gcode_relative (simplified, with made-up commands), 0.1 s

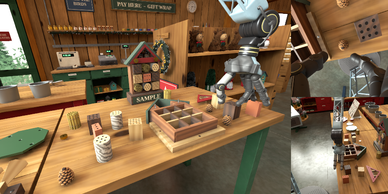R 425 -179 114, 12 12 -99, -69 -70 -17, 52, tips 0 -39 176, 30 122 159, 0 36 178, -30 124 157. Base. Camera 317 434 325, 66 -67 -33, -72 -69 -5

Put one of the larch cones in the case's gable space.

G91 G1 X0.1 Y0.4 Z-2.0 A0.0 B0.0 C-0.5 S51.0
M100 (middle) 0.0 -1.8 0.0
